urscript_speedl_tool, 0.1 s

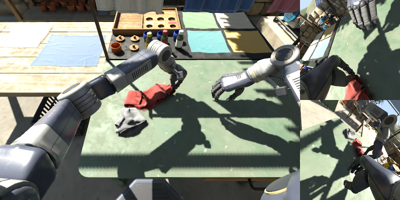R 305 508 360, 0 100 0, -100 0 8, 30, tips 15 24 124, 21 69 126, 4 70 125, -13 70 121, -27 71 110. L 120 544 462, -9 99 -6, -86 -11 -49, 0, tips 12 -41 124, 22 -49 125, 9 -53 128, -13 -47 122, -27 -49 110. Base. Head 0 55. Camera 1401, 0 82 57, 100 0 0

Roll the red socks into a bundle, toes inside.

speedl(in_tool([0.000, 0.000, 0.000, 0.00, 0.00, 0.00]), a=5) # right
rq_move(174) # right
set_thumb([0.000, 0.000, 0.000]) # right
set_index([0.000, 0.000, 0.000]) # right
set_middle([0.000, 0.000, 0.000]) # right
set_ring([0.000, 0.000, 0.000]) # right
set_little([0.000, 0.000, 0.000]) # right
speedl(in_tool([0.000, 0.000, 0.000, 0.00, 0.00, 0.00]), a=5) # left
rq_move(255) # left
set_thumb([0.000, 0.000, 0.000]) # left
set_index([0.000, 0.000, 0.000]) # left
set_middle([0.000, 0.000, 0.000]) # left
set_ring([0.000, 0.000, 0.000]) # left
set_little([0.000, 0.000, 0.000]) # left
set_base([0.000, 0.000, 0.00])
set_head([0.00, 0.00])
